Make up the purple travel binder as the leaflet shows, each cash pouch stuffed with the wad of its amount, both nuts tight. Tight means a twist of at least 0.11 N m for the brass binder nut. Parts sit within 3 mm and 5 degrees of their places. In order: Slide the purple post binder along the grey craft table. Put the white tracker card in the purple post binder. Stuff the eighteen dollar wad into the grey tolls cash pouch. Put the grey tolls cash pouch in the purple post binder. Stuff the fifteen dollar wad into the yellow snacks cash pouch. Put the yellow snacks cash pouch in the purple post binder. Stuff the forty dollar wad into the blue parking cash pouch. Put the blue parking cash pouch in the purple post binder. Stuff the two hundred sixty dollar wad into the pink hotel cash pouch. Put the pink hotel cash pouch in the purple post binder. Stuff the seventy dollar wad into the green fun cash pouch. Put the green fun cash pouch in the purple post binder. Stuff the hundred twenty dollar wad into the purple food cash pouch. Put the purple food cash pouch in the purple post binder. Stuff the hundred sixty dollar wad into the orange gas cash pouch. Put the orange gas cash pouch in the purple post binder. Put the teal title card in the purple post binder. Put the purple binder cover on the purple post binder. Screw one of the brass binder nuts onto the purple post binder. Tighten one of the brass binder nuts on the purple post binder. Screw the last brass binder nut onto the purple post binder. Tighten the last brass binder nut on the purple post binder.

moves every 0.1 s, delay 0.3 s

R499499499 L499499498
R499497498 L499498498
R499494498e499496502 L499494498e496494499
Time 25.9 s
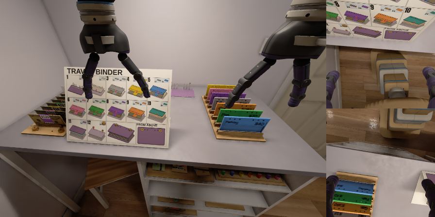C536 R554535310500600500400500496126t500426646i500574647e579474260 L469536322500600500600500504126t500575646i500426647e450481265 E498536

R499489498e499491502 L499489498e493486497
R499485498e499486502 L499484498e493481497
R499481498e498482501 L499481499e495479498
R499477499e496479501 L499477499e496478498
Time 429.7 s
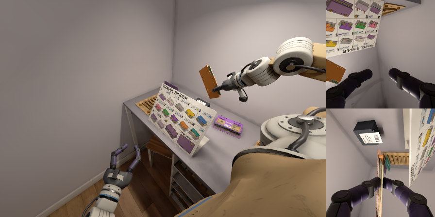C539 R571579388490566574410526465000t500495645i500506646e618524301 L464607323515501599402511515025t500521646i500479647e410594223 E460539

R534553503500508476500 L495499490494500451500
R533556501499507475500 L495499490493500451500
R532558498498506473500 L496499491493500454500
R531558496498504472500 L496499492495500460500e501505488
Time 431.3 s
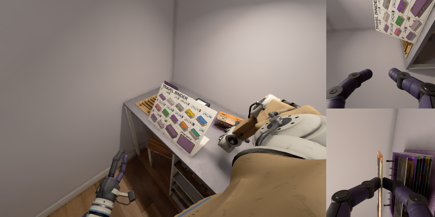C539 R617643389563519575488598484000t500495645i500506646e591566332 L460608315514499599500600500025t500521646i500479647e411602207 E460539

R499501498498499503500
R499502498498499504500
R499502499498499503500
R500503499499499502500
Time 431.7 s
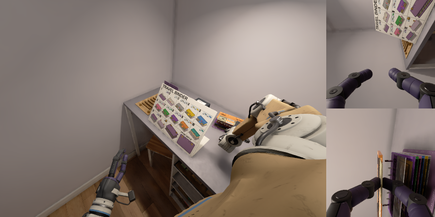C539 R617644389562522575487598483000t500495645i500506646e591565332 L460608315514499599500600501025t500521646i500479647e411602207 E460539

R500502498
R500503498
R500502499499500501500
R500502499497500502500
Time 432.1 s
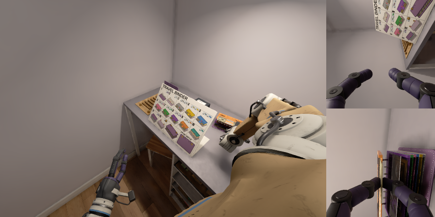C539 R617646389561525575484597481000t500495645i500506646e591565332 L460608315514499599500600501025t500521646i500479647e411602207 E460539

R500502499494500504500
R501501499491500506500
R500500499488500509500
R500500499487500510500
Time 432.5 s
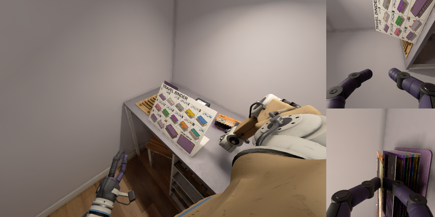C539 R617648389560530574481595477000t500495645i500506646e592565332 L460608315514499599500600501025t500521646i500479647e411602207 E460539

R500501499486500510500t500528481i500458466
R500501499486500510500
R500500500488500509500
R500500499491500507500t500526483i500457465
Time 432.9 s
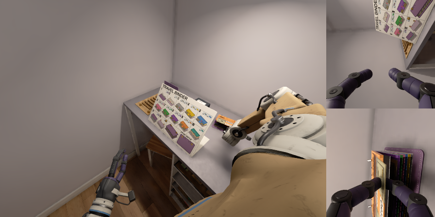C539 R617650389555550567470587460000t500495644i500507646e597556331 L460608315514499599500600501025t500521646i500479647e411602207 E460539

R500500499494500504500
R500499499497500502500i500456463
hold
hold
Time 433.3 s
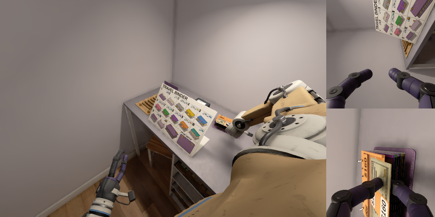C539 R617651389550564559462577449000t500496644i500508647e600552330 L460608315514499599500600501025t500521646i500479647e411602207 E460539

hold
R501497499t500514493i500474485
R501496500t500499500i500499500
R501496501t500498500i500502500
R502495501t500496500i500503499
R502495501t500489501i500509499
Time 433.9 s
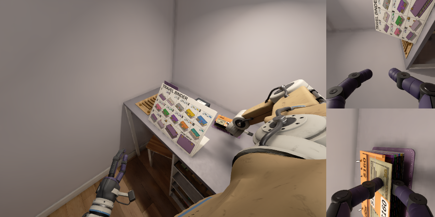C539 R617651390549564559461577449000t500496644i500508647e600551330 L460608315514499599500600501025t500521646i500479647e411602207 E460539

R501495499t500486502i500509499
R497496495t500491502i500507500
R493497490i500502500
R490497486i500499500
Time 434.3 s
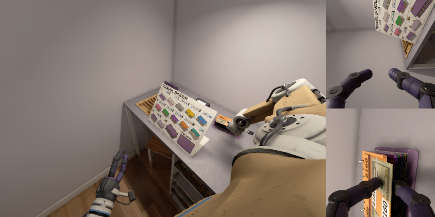C539 R618650390549565558461576448010t500488644i500515647e600550329 L460608315514499599500600501025t500521646i500479647e411602207 E460539

R488496486499499501500
R485496493495498505500
R483496502492498508500
R483495508490497509500
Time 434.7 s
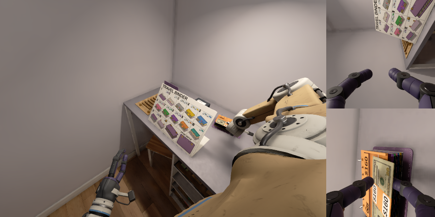C539 R615649387549565558461576448021t500481646i500519647e601549329 L460608315514499599500600501025t500521646i500479647e411602207 E460539

R484495509490497509500
R488496507492498508500
R492496504495499505500
R496497501498499502500
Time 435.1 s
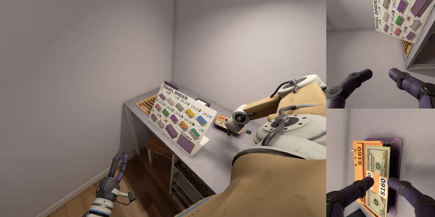C539 R608648388539576552456565438020t500482646i500518647e602546328 L460608315514499599500600501025t500521646i500479647e411602207 E460539

hold
hold
R499500498499500501500t500505500i500495500
R499502497
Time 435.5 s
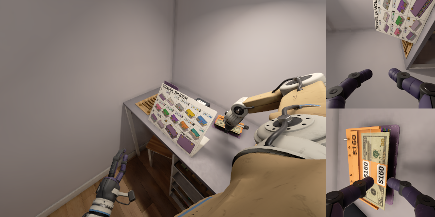C539 R604648390534581548453558434020t500482646i500518647e602545328 L460608315514499599500600501025t500521646i500479647e411602207 E460539

R498505496498500501500t500505500i500495500
R498507496497500502500t500505500i500494500
R498506496t500505500i500494500
R499504497499499501500t500505500i500494500
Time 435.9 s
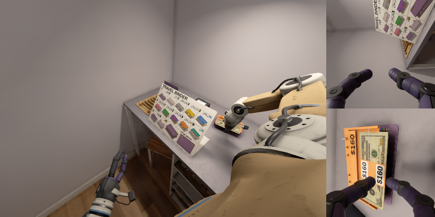C539 R604649389533582547453557433012t500486646i500514647e602546329 L460608315514499599500600501025t500521646i500479647e411602207 E460539

R501501500t500505500i500494500
R504499503t500501500i500498499
R505498506t500509496i500486493
R505498507t500520489i500470482
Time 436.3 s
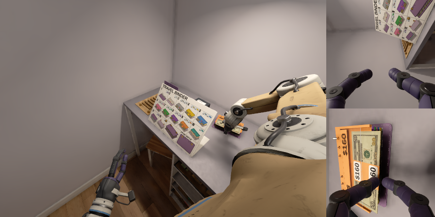C539 R604652388531584544452554431000t500492646i500508647e601547329 L460608315514499599500600501025t500521646i500479647e411602207 E460539

R505498507t500530481i500459469
R505498505t500530479i500458466
Rt500530479
hold
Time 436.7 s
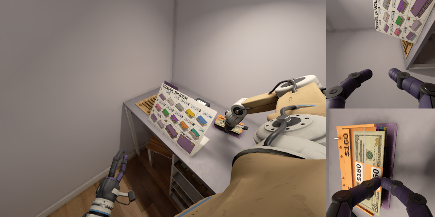C539 R606652392531584544452554431000t500494645i500505646e600548330 L460608315514499599500600500025t500521646i500479647e411602207 E460539

hold
hold
R501497499
R502497500
R503497502
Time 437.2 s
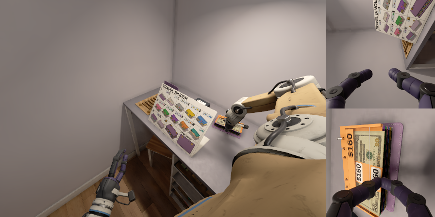C539 R607652393531584544452554431000t500495645i500505646e600548330 L460608315514499599500600501025t500521646i500479647e411602207 E460539

R503498503
R502498503
R502498502
R501498501
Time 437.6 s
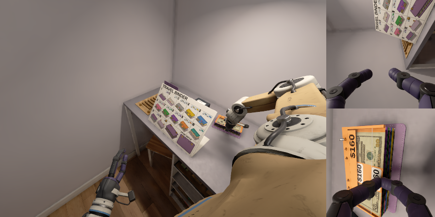C539 R608652394531584544452554431000t500495645i500505646e600548330 L460608315514499599500600501025t500521646i500479647e411602207 E460539

hold
hold
hold
R498493496t500526483i500462471
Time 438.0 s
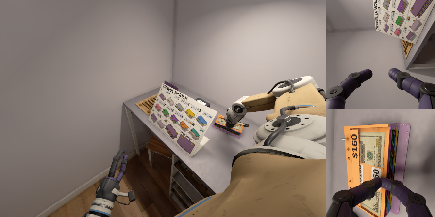C539 R608652395531584544452554431000t500495645i500505646e600549330 L460608315514499599500600501025t500521646i500479647e411602207 E460539

R495487496500500501500t500510492i500480487
R489483505500500504500t500491500i500505499
R483480518501500508500t500485501i500515501
R474477531500499511500
R468473538499497513500
R467470531499493514500
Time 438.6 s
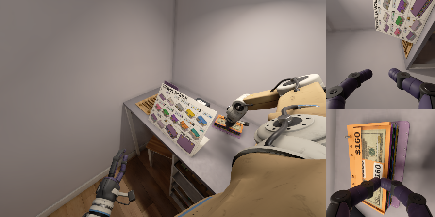C539 R605647397528585544450552431000t500491644i500506644e601546330 L460608315514499599500600501025t500521646i500479647e411602207 E460539

R471469519500491513500
R480472509501492510500
R488481503501495507500
R494490500
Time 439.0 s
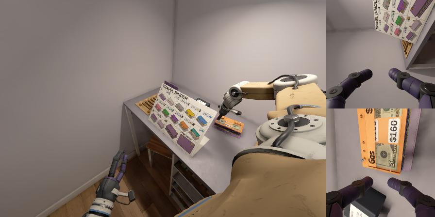C539 R592637410508589545446542427022t500480646i500519647e599546331 L460608315514500599500600500025t500521646i500479647e411602207 E460539

hold
hold
hold
R500498498
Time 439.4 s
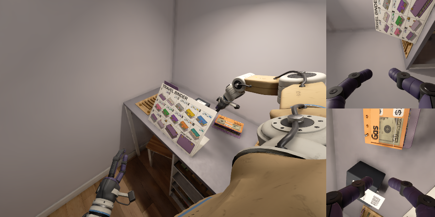C539 R587630413498589545447538424023t500480646i500520647e599544331 L460608315514499599500600501025t500521646i500479647e411602207 E460539

hold
R500497498
R500497498
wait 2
B501500500
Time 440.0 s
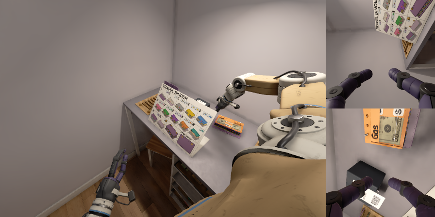C539 R587630413498589546447538424023t500480646i500520647e599544331 L460608315514499599500600501025t500521646i500479647e411602207 E460539

B505499500
B511497500
B517495500
B522493501
B528491501
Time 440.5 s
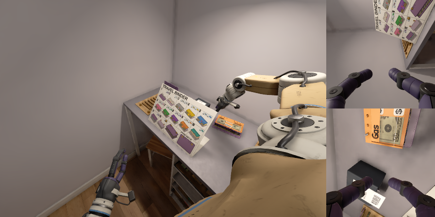C539 R587630413498589546447538424023t500480646i500520647e598544333 L460608316514499599500600501025t500521646i500479647e410602209 E460539

B532490501
B537489500
B540489501
B545487501
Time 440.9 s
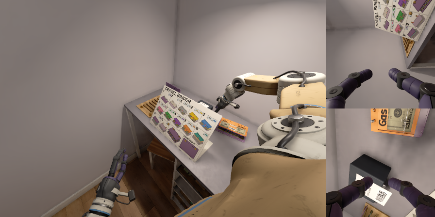C539 R587630413498589546447538424023t500480646i500520647e598544334 L460608316514499599500600501025t500521646i500479647e410602210 E460539

B547486501
B549486501
B550485501
B550485501
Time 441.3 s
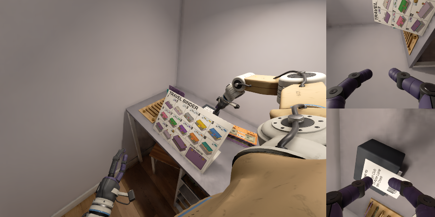C539 R587630413498589546447538424023t500480646i500520647e598544334 L460608316514499599500600501025t500521646i500479647e410602210 E460539

B549486501
B548486501
B547486501
B544487501
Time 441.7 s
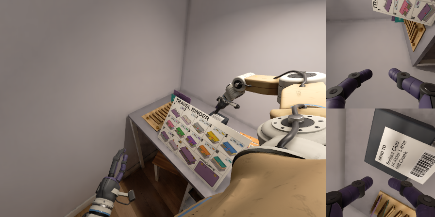C539 R587630412498589545447538424023t500480646i500520647e598544333 L460608315514500599500600500025t500521646i500479647e410602209 E460539

B540488501
B536489501
B531491500
B528492500
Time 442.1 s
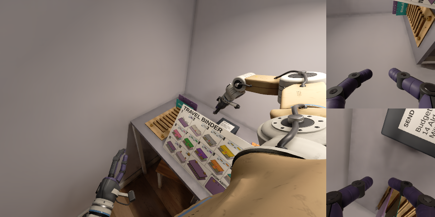C539 R587630412498589545447538424023t500480646i500520647e599544332 L461608315514500599500600500025t500521646i500479647e411602209 E460539

B522493500
B516495501
B510497500
hold
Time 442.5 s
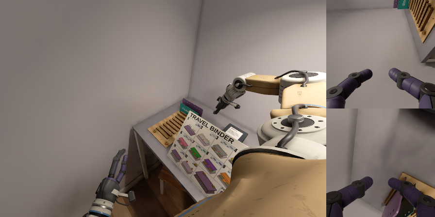C539 R588630412498589546447538424023t500480646i500520647e599544331 L461608315514499599500600501025t500521646i500479647e411602208 E460539

hold
hold
hold
hold
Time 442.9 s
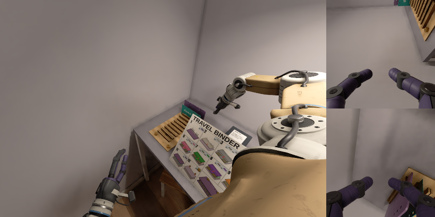C539 R588630412498589545447538424023t500480646i500520647e600544330 L461608315514499599500600501025t500521646i500479647e411602206 E460539

hold
R500498498
hold
hold
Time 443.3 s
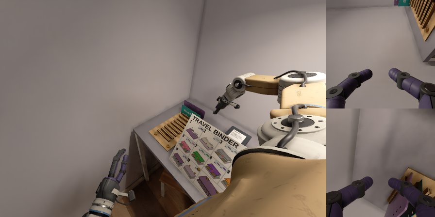C539 R587630413498589545447538424023t500480646i500520647e599544331 L460608315514499599500600501025t500521646i500479647e411602207 E460539

hold
hold
R497495501501500502500
R492491503502501504500
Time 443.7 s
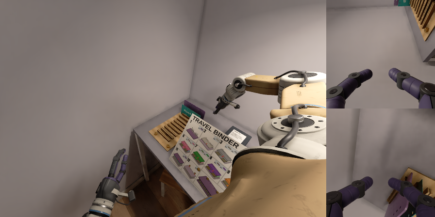C539 R587630412498589546447538424023t500480646i500520647e599544331 L460608315514499599500600501025t500521646i500479647e411602207 E460539

R484484503502503507500
R474480503502504508500
R461482503502507508500
R449487504502510507500
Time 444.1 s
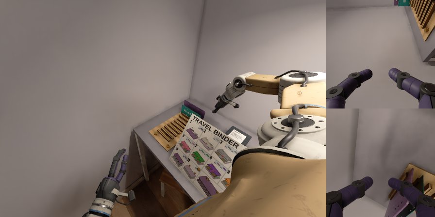C539 R584627414494588547444536426023t500480646i500520647e600543331 L460608315514499599500600501025t500521646i500479647e411602207 E460539

R445499506501510505500
R446509509501508503500
R456516509501506501500
R467516508501504500500
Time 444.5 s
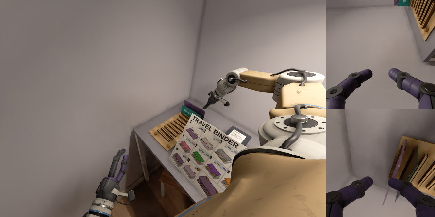C539 R565623417491586550432532434023t500480646i500520647e595546335 L460608315514499599500600501025t500521646i500479647e411602207 E460539

R479512505501503500500
R487507502
R494502500
hold
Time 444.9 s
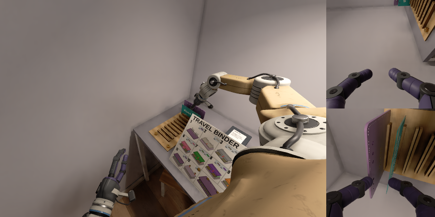C539 R550630420494586551427531439023t500480646i500520647e584552341 L461608315514500599500600500025t500521646i500479647e412602207 E460539

hold
R500498498
Rt500505500i500495500
R500501499
R499504499i500495500
R498508500t500505500i500495500
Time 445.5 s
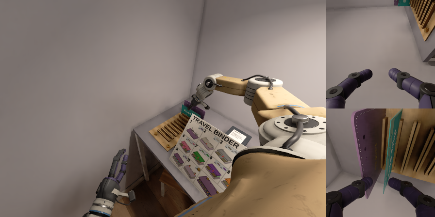C539 R549631421494585552427531439023t500480646i500520647e582553341 L461608315514499599500600501025t500521646i500479647e412602207 E460539

R499510500i500495500
R499511499t500504500i500495500
R500512498t500505500i500495500
R500509498i500495500
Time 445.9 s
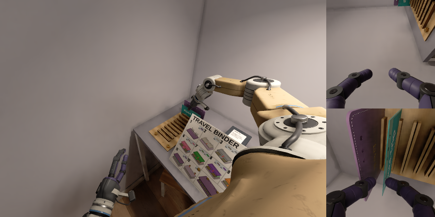C539 R548634422494586551427531439010t500487646i500513647e581555342 L461608315514499599500600501025t500521646i500479647e411602207 E460539

R500506498t500505500i500495500
Rt500501500i500498499
Rt500512494i500482490
Rt500523485i500467477
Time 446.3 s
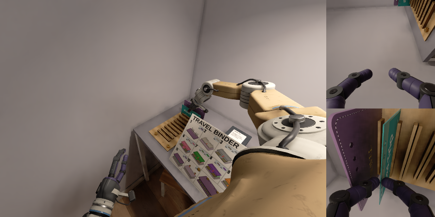C539 R548639422494585552427531440000t500491646i500508647e579557342 L461608315514499599500600500025t500521646i500479647e412602207 E460539

Rt500530479i500459467
hold
R501493499
R501488499
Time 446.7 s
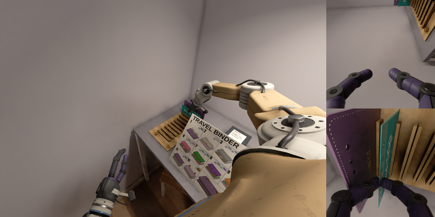C539 R548640422494585552427531439000t500494645i500506645e579557342 L461608315514499599500600501025t500521646i500479647e412602207 E460539

R500484498500500500500
R499481497498500502500
R498473497495500506500
R496465495492500510500
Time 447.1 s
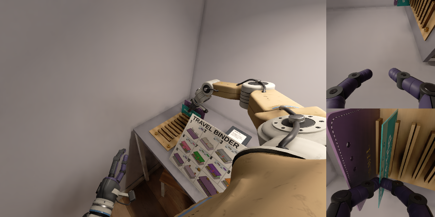C539 R548637422494586551427531439000t500494645i500506645e580555342 L461608315514499599500600501025t500521646i500479647e412602207 E460539

R494458494489500513500
R495452492488500516500
R499446485490503521500
R506443478493508525500
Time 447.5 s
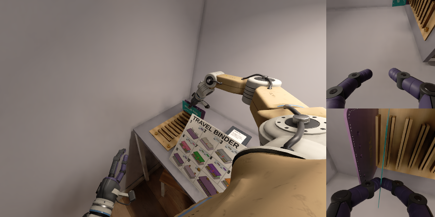C539 R547626421485588544424518437000t500495644i500505645e581550342 L461608315514499599500600501025t500521646i500479647e412602207 E460539

R512441472495511529500
R514441468495513531500
R510444467496514532500e550474453
R504449467496514532500e544478449
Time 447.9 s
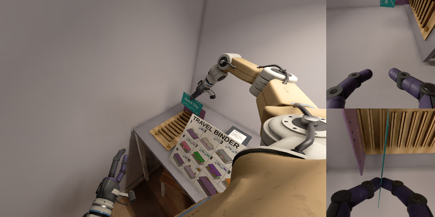C539 R547604414460585536419486443000t500495644i500505645e594542335 L461608315514499599500600501025t500521646i500479647e412602207 E460539

R496457469496514533500
R489464472495515534500
R480473477495515534500
R472478483494515534500
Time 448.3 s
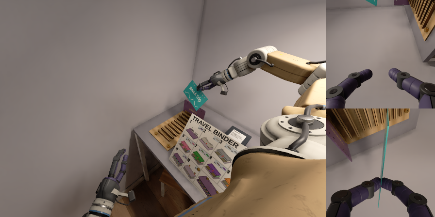C539 R550582403436564543423449461000t500495644i500506645e612534315 L460608315514499599500600501025t500521646i500479647e411602207 E460539

R465482490493516534500
R460484495493516533500
R460485499492514530500
R463485501492513527500
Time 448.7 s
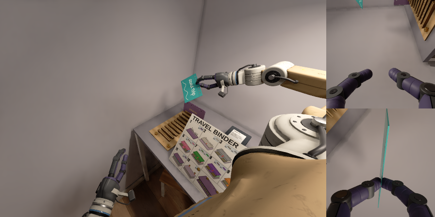C539 R541571396424535555449416482000t500495644i500506645e618538305 L460608316514499599500600501025t500521646i500479647e411602208 E460539

R473488501494510520500
R483491500496506513500
R492494499499502507500
R497497498500501503500
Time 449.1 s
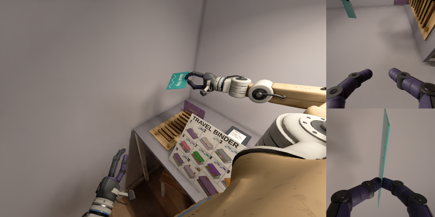C539 R525566397427512568484401500000t500495644i500505645e615542311 L460608316514500599500600500025t500521646i500479647e411602208 E460539

hold
hold
hold
hold
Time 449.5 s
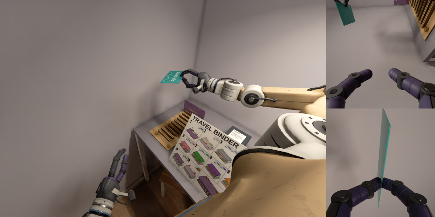C539 R523564397429507570493400503000t500495644i500506645e614543313 L461608315514499599500600501025t500521646i500479647e411602207 E460539

hold
R499498498
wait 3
B498501500
B491503500
B481505499
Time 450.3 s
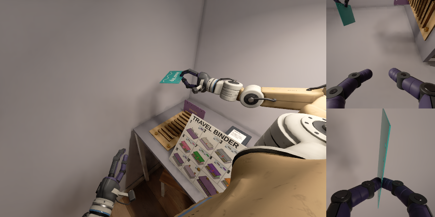C539 R522564397429507570493400503000t500495644i500506645e614543313 L460608315514499599500600501025t500521646i500479647e411602207 E460539

B470508499
B460512499
B453514499
B445516499
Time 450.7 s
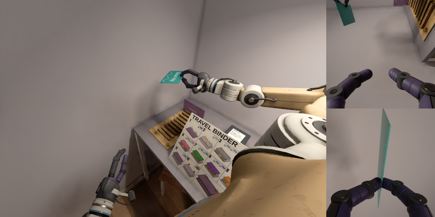C539 R523564396429507570492400503000t500495644i500506645e616543309 L461608314514500599500600500025t500521646i500479647e413602204 E460539

B439517498
B435519498
B434520498
B434520498
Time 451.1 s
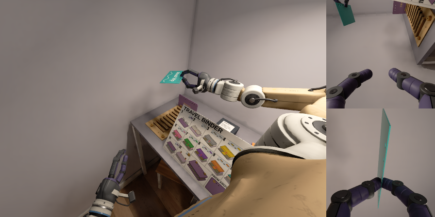C539 R522564396429507570493400503000t500495644i500506645e616543309 L461608315514499599500600501025t500521646i500479647e413602203 E460539

B434519498
B438518499
B442517499
B448515499
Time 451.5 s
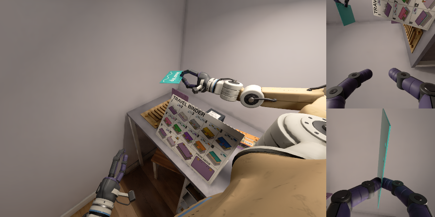C539 R522564397429507570493400503000t500495644i500506645e615543310 L460608315514499599500600501025t500521646i500479647e413602205 E460539

B456513499
B466510499
R498500501 B475507499
B486504499
